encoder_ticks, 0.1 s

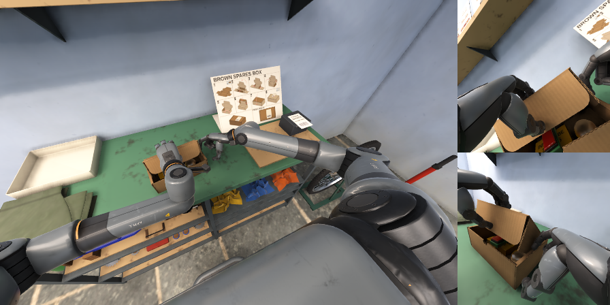R joints 26 60 -41 108 84 -31 10, 570 -122 78, -7 55 -83, 87 44 22, 40, tips 17 7 117, 27 85 118, 6 44 74, -13 40 67. L joints 49 38 -81 113 -19 -92 101, 558 18 144, 58 7 -81, -80 -13 -58, 46, tips 17 -16 123, 26 -78 124, 6 -78 124, -15 -78 121. Torso joints 717. Base. Head -24 50. Camera 118 -31 609, 60 -26 -76, -40 -92 0
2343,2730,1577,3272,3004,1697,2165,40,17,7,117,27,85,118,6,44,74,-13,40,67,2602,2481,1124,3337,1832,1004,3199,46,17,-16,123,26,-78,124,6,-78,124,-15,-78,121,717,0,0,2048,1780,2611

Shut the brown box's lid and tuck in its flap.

2348,2725,1571,3262,3001,1689,2169,40,17,8,116,27,83,119,6,44,75,-13,40,67,2589,2461,1059,3271,1704,1000,3271,30,18,-20,123,26,-76,124,6,-76,124,-15,-74,121,716,0,0,2048,1780,2611
